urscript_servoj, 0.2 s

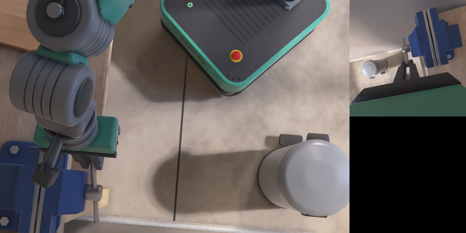R joints -12 40 15 47 -19 63 -14, 707 204 981, 19 19 -96, 71 -71 0, 12. Torso joints 504. Camera 617 317 1672, -10 -11 -99, -76 65 0
servoj([-0.2111, 0.6939, 0.2674, 0.8181, -0.3375, 1.1051, -0.2507])
rq_move(227)
set_torso([0.504])

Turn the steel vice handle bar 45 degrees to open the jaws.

servoj([-0.2100, 0.6896, 0.2703, 0.8224, -0.3403, 1.0970, -0.2500])
rq_move(255)
